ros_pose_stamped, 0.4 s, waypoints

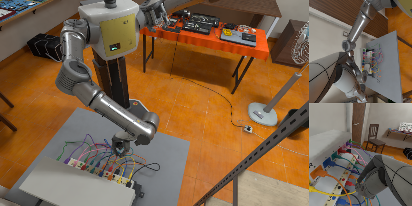R 653 -336 159, 25 -36 -90, -85 -52 -2, 0, tips 17 42 132, 18 60 133, 7 47 78, -11 43 70. L 445 31 567, 51 0 -86, 13 99 8, 16, tips 16 -28 122, 17 -74 123, 7 -47 80, -11 -44 71. Base. Camera 998 -435 923, -50 42 -76, 60 80 4
right_pose: {position: {x: 0.6525, y: -0.3364, z: 0.1586}, orientation: {x: 0.848, y: -0.480, z: 0.203, w: 0.100}}
right_gripper: {position: 0.0000}
right_thumb: {thumb_x: 0.0173, thumb_y: 0.0418, thumb_z: 0.1317}
right_index: {index_x: 0.0181, index_y: 0.0604, index_z: 0.1326}
right_middle: {middle_x: 0.0068, middle_y: 0.0472, middle_z: 0.0784}
right_ring: {ring_x: -0.0108, ring_y: 0.0434, ring_z: 0.0698}
left_pose: {position: {x: 0.4454, y: 0.0311, z: 0.5671}, orientation: {x: 0.073, y: 0.962, z: 0.022, w: 0.261}}
left_gripper: {position: 0.0164}
left_thumb: {thumb_x: 0.0160, thumb_y: -0.0282, thumb_z: 0.1217}
left_index: {index_x: 0.0175, index_y: -0.0742, index_z: 0.1233}
left_middle: {middle_x: 0.0067, middle_y: -0.0473, middle_z: 0.0797}
left_ring: {ring_x: -0.0106, ring_y: -0.0438, ring_z: 0.0710}
base: {forward: 0.0000, left: 0.0000, turn_left: 0.000}

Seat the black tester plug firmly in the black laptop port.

right_pose: {position: {x: 0.6561, y: -0.3450, z: 0.0978}, orientation: {x: 0.848, y: -0.480, z: 0.202, w: 0.099}}
right_gripper: {position: 0.0085}
right_thumb: {thumb_x: 0.0153, thumb_y: 0.0328, thumb_z: 0.1347}
right_index: {index_x: 0.0161, index_y: 0.0684, index_z: 0.1356}
right_middle: {middle_x: 0.0068, middle_y: 0.0472, middle_z: 0.0804}
right_ring: {ring_x: -0.0108, ring_y: 0.0434, ring_z: 0.0718}
left_pose: {position: {x: 0.4455, y: 0.0312, z: 0.5670}, orientation: {x: 0.073, y: 0.962, z: 0.022, w: 0.261}}
left_gripper: {position: 0.0169}
left_thumb: {thumb_x: 0.0160, thumb_y: -0.0284, thumb_z: 0.1218}
left_index: {index_x: 0.0179, index_y: -0.0732, index_z: 0.1233}
left_middle: {middle_x: 0.0067, middle_y: -0.0474, middle_z: 0.0798}
left_ring: {ring_x: -0.0106, ring_y: -0.0438, ring_z: 0.0703}
